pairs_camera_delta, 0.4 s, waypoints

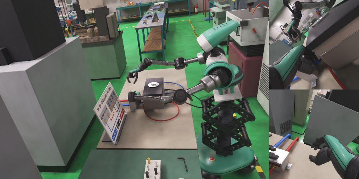R -23 -66 1779, -16 97 18, -97 -19 18, 26, tips 15 26 124, 24 67 125, 6 67 125, -10 40 66, -21 39 60. L 35 102 1628, 17 67 73, -9 74 -66, 10, tips 15 -34 123, 23 -58 127, 5 -59 128, -18 -145 98, -38 -123 85. Base. Camera 880, -14 -88 -45

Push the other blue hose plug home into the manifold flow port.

R: position x=-1 y=+1 z=+0 rotation rx=-0.1 ry=+0.1 rz=+0.1 grip=+1 thumb thumb_x=+0 thumb_y=-1 thumb_z=+0 index index_x=+1 index_y=+0 index_z=+0 ring ring_x=+0 ring_y=+0 ring_z=+0 little little_x=+0 little_y=+0 little_z=+0 | L: position x=-4 y=+3 z=-2 rotation rx=-0.2 ry=-0.4 rz=-0.7 grip=-10 thumb thumb_x=+3 thumb_y=-23 thumb_z=-9 index index_x=-3 index_y=+14 index_z=-5 middle middle_x=+0 middle_y=+14 middle_z=-6 ring ring_x=+0 ring_y=+0 ring_z=+0 little little_x=+0 little_y=+0 little_z=+0 | base forward=+0 left=+0 turn_left=+0.0
